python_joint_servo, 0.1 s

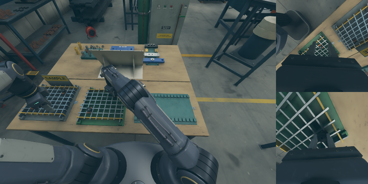R joints -51 83 -31 45 18 69 154, 517 191 64, 0 0 -100, 87 -50 0, 30. L joints 62 -6 25 106 -14 68 -78, 290 444 258, 0 0 -100, 71 70 0, 41. Torso joints 523. Base. Camera 46 5 724, 60 2 -80, 3 -100 0
right.servo_j([-0.884, 1.443, -0.549, 0.790, 0.310, 1.204, 2.681])
right.gripper.move(0.030)
left.servo_j([1.084, -0.111, 0.443, 1.846, -0.248, 1.189, -1.361])
left.gripper.move(0.041)
torso.move(0.523)
base.move(0.000, 0.000, 0.000)

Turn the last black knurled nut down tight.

right.servo_j([-0.900, 1.446, -0.581, 0.800, 0.340, 1.198, 2.855])
right.gripper.move(0.001)
